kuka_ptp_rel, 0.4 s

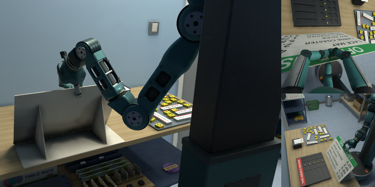R joints -49 22 124 -14 -95 145, 450 265 1024, 51 -23 -83, -44 -90 -2, 0, tips 0 -5 144, 4 3 151, -9 5 152. Torso joints 688. Base. Camera -586 490 1377, 85 -41 -32, -42 -91 5

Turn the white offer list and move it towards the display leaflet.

PTP_REL {A1 0.10, A2 4.50, A3 2.04, A4 1.60, A5 -6.37, A6 -2.26}
GRIP(56.4)
